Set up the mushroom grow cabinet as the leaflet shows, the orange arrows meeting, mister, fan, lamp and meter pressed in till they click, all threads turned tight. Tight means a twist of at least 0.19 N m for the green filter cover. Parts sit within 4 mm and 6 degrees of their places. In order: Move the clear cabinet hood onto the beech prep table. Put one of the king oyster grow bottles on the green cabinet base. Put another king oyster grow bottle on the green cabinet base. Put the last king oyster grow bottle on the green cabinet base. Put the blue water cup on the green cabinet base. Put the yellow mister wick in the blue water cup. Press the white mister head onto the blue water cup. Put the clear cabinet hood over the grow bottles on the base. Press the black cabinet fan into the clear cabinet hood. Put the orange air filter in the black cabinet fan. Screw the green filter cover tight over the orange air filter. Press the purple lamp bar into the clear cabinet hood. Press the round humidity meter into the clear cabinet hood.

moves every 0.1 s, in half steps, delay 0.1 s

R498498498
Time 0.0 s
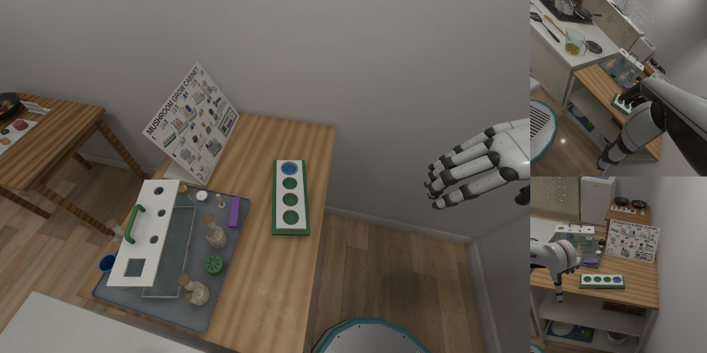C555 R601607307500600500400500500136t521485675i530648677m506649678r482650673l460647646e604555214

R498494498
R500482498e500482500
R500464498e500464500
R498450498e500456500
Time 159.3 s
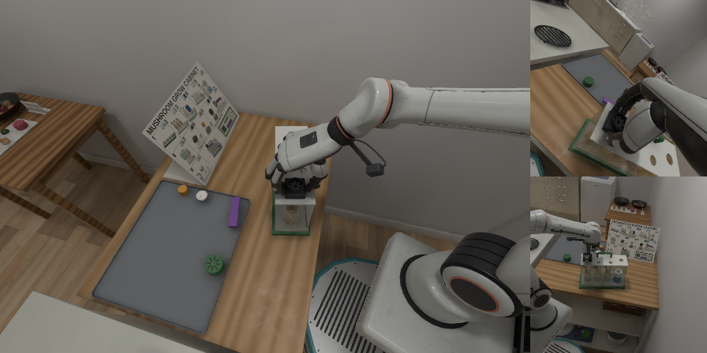C555 R514637335498600500400498503050t522532676i534603678m509603678r486557589l470556581e609535265

Rr500501496l500501497
Rr500501496l500501497
hold
R502506500r499501496l500501497
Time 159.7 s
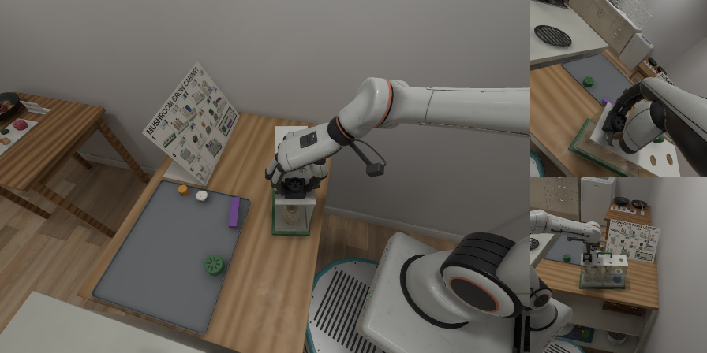C555 R514637335498600500400498503049t522532676i534602678m509603678r486558585l470558577e609535265

R502514500
R502522500r499501497l500501497
R502528500
R502536500r500502499
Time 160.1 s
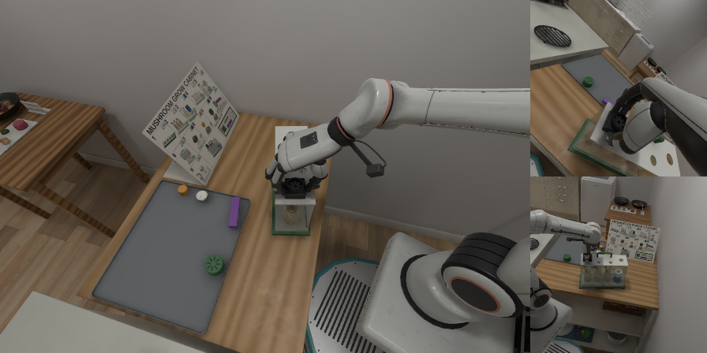C555 R514637335497600500400497503049t522531676i534602678m509602678r486559581l469559573e609535265

R502540500
R502540500
hold
R502540500
hold
R502538500t502525495i499487498m500487497
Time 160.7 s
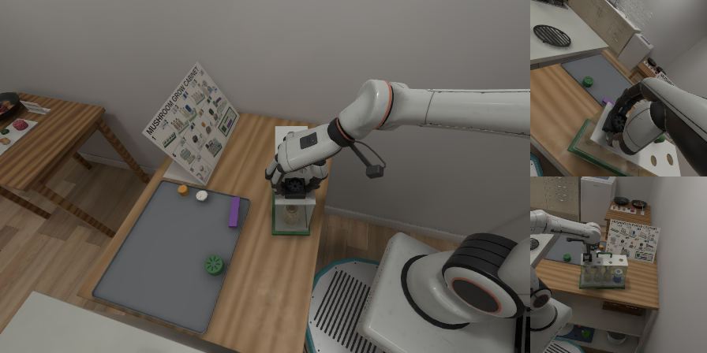C555 R514638335497600500400497503049t522531676i534601678m509602677r486560580l469559572e608535266

R502530500t500507499i500496499m500496499
R502520500t500499500i500501500m500501500
R504510499t500499500i500502500
R504496499t500499500i500502500m500502500
R502494500t500498500i500502500m500502500
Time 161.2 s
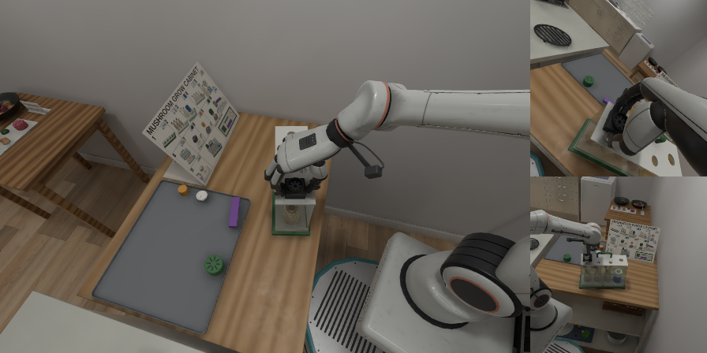C555 R514639335498600500400498503053t522529676i534603678m509603677r486560580l469559572e608535266

Rt500494500i500506500m500506500r500499502l500499502
R502498502t500492500i499508500m500508500l500498505
Rt500494501m500507501r500498509l500498504
Rt500499501i500501501m500501501r500499506l501498507
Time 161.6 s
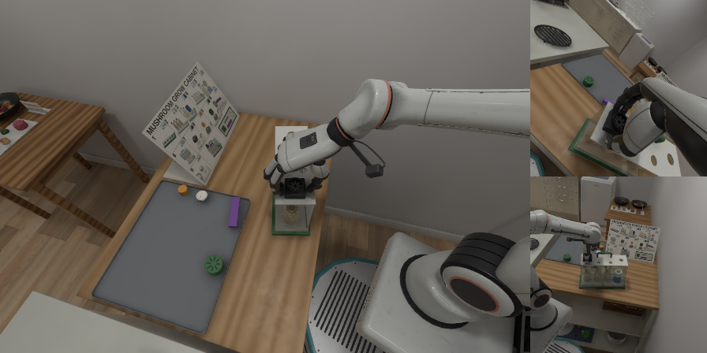C555 R514638335498600500400498503064t521524676i534609678m509610677r486559582l469558574e609535265

Rt500500501i500500501m500500501r500499504l501500505
Ri500499500r500500503l501500504
Rl500500502
Rr500500503l500500502
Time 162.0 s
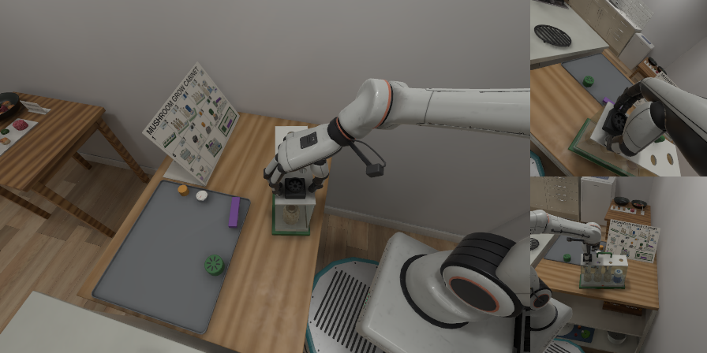C555 R514638335498600500400498503069t521521677i534611678m509612678r486558588l469557581e609535265

Rr500500503l500500502
Rr500500503l501500502
R500498500t500502500i500499500m500498500r500499503l501499502
R500480500t500508500i500493500m500492500
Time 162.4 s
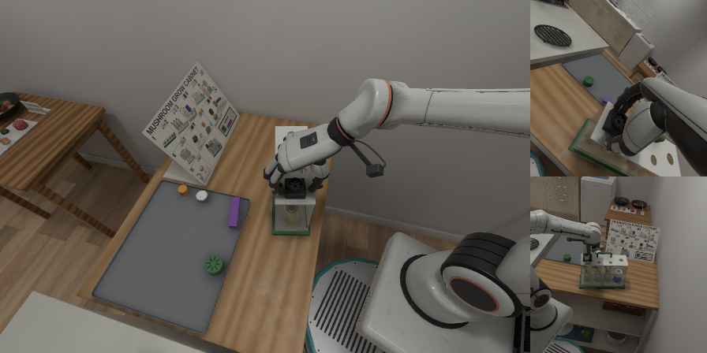C555 R514638335498600500400498503069t521521677i534611678m509612678r486558592l469557583e609535265

R500458500t500512500i500488500m500487500
R502450502t500512500i500488500m500487500
R503456504t500511500i500488500m500487500
R501474504t500510500i500488500m500487500
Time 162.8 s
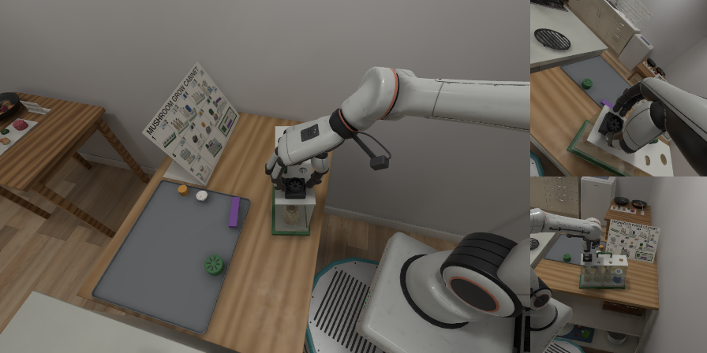C555 R514631335498600500400498503047t521532677i534600678m509600678r486557594l470556585e611535263

Rt500510500i500488500m500487500
Rt500511500i500488500m500487500
Rt500511500i500490500m500494500
Rt500507500i500495500m500495499
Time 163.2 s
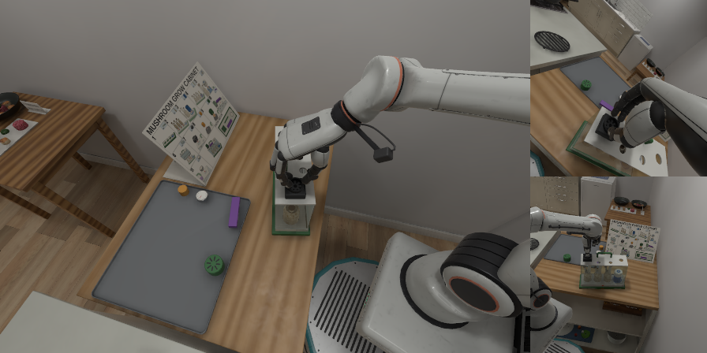C555 R514628336498600500400498503019t521544677i534586678m509584679r486557594l470556585e611535263

Rt500505500i500497500
Rt500502499i500498499m500497499
R502502500t500507498i499495499m499496499r500501497l500500498
R502510500t500502500i500499500m499500500r499500500l501500500
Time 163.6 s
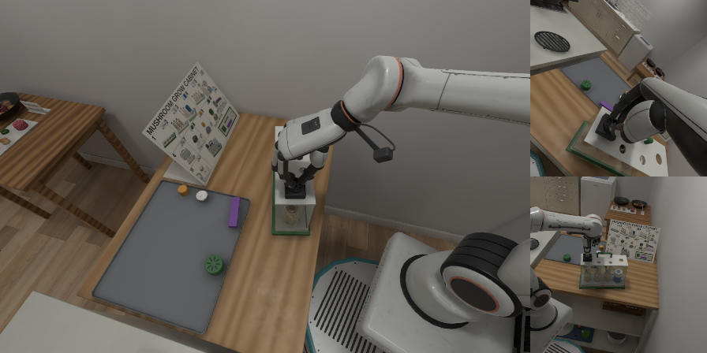C555 R514628335498600500400498503005t522552677i534579678m509578678r486557594l470556585e611535263

R500516500m500501501
R500518500r500500502l500500501
R502516500i500501500
R502520500
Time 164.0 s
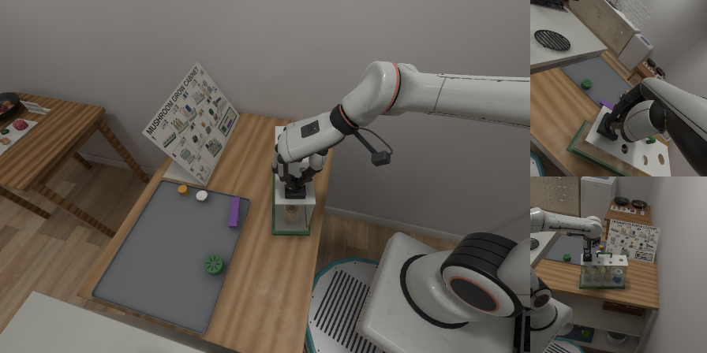C555 R514630335498600500400498503003t522554677i534578678m509579678r486557594l470556585e610535263

R502526500
R500534500t499498500
R500536500
R500536498
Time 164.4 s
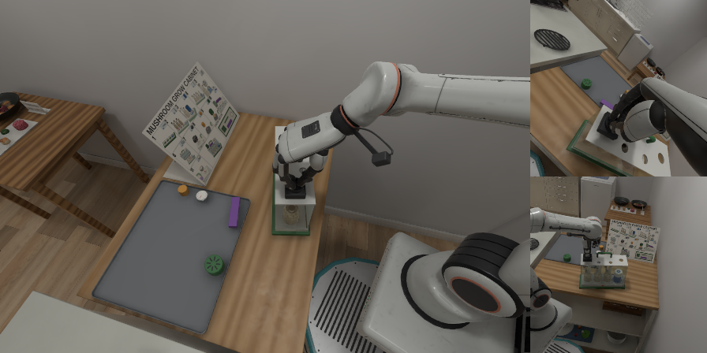C555 R515630336498600500400498503002t522556676i533579678m509579678r486557594l470556585e610535264

R500536498t498496501
hold
Rt498496502
R500526498
R500510498t497495502m500501499
R500494498
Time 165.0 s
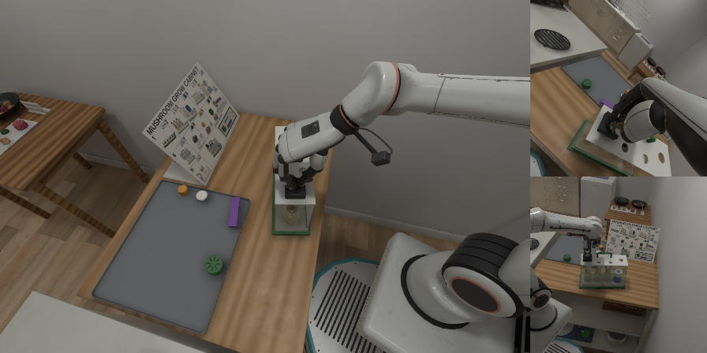C555 R515630335499600499400499503001t522556676i533579678m509579678r486557594l470556585e610535264

R500478500t498494502
R500470502t500497501
Rt501502499
Rm500500501
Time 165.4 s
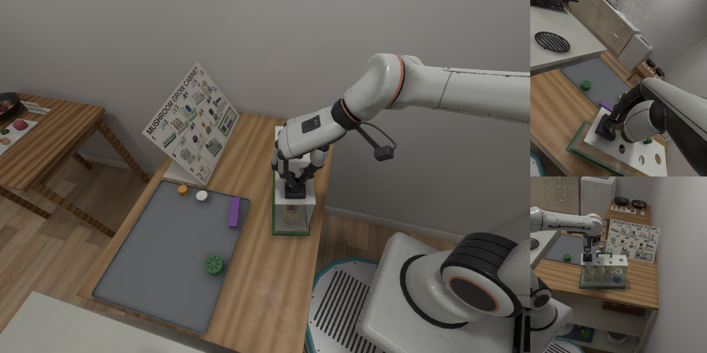C555 R514626336498600500400498503008t520550678i533579678m509579677r486557594l470556585e611536262

Rt501503499
R502500500
hold
hold
hold
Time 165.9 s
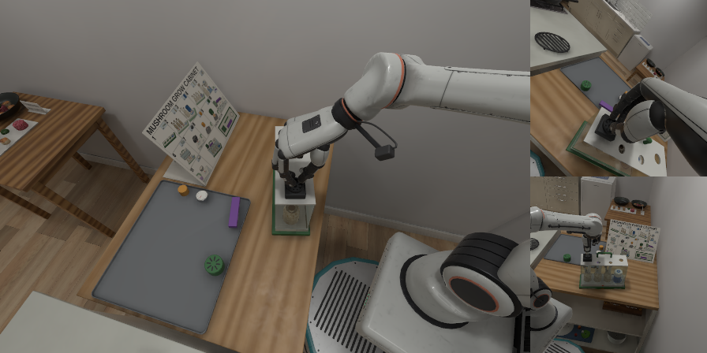C555 R515626335498600500400498503004t521554677i533579678m509580678r486557594l470556585e611535262

hold
R481490505502498500500t500494500i500506500m500505500
R457482513504496499500t500489500i500512500m500511500
R430486521506494501500t500484500i500516500m500516500
R413496528506492501500t501482500i500518500m500518500
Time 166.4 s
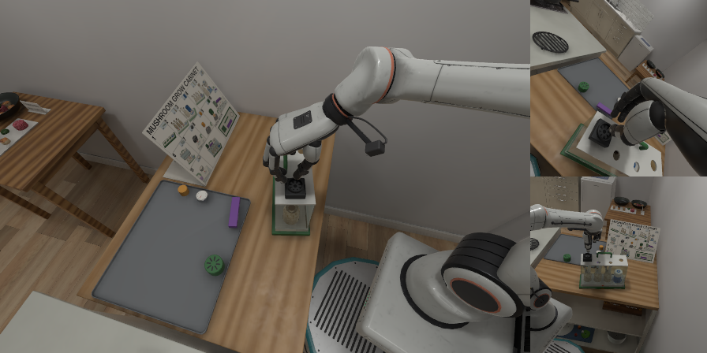C555 R506624338498600502400498500024t521544677i533590678m509590678r486557594l470556585e607534268

R404500531509492503500t501482500i500517500m500518500
R400500532509492503500m500512500
R401498530509492505500t500493500i500506500
R401498530509492507500
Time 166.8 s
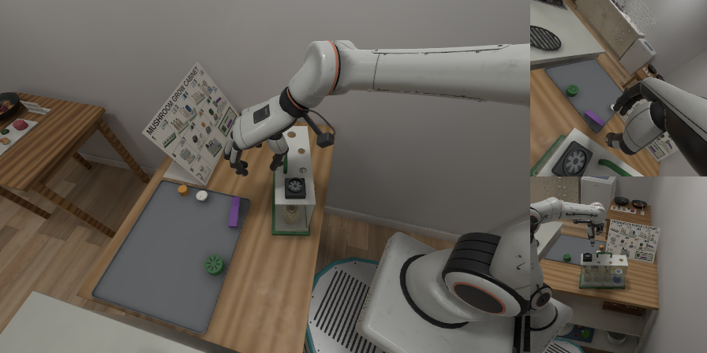C555 R487624344499600507400499494058t522527677i533606678m509607678r486557594l470556585e597534279

R401500530511492506500
R402500531511492504500
R402498531509492505500
R402498531509490507500
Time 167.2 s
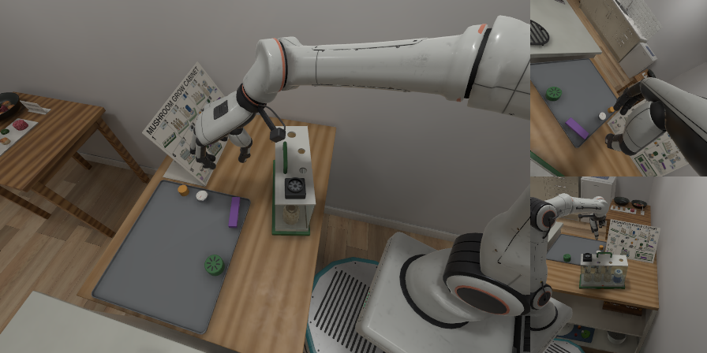C555 R465624351497599513401499488060t521526677i533607678m509607678r486557594l470556585e582537290

R403498529509490507500
R405500529509492507500
R404504531511492506500
R406510531511492506500
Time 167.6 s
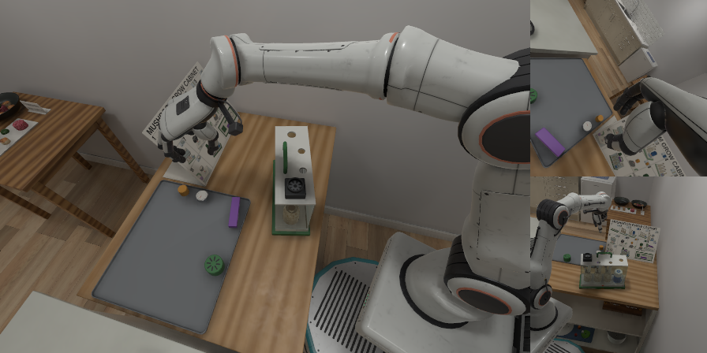C555 R444624358494598519402498481060t521526677i533607678m509607678r486557594l470556585e566544299

R405522529509492509500
R411538528509492509500
R425556526509492507500
R438572520509490507500
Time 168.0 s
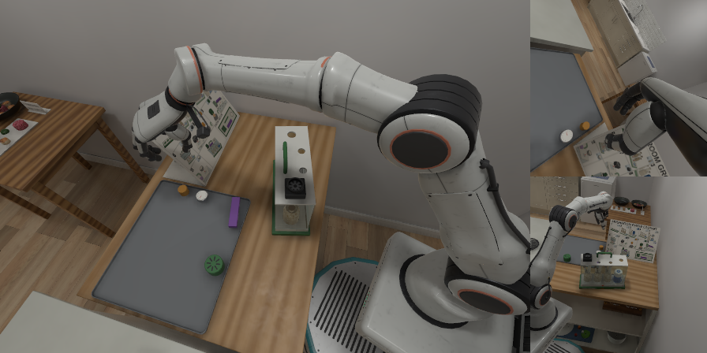C555 R421633365490596525404497474060t521526677i533607678m509607678r486557594l470556585e547560309

R456584515509490509500
R471588511509492509500
R489576506507494507500
R498558502505496505500
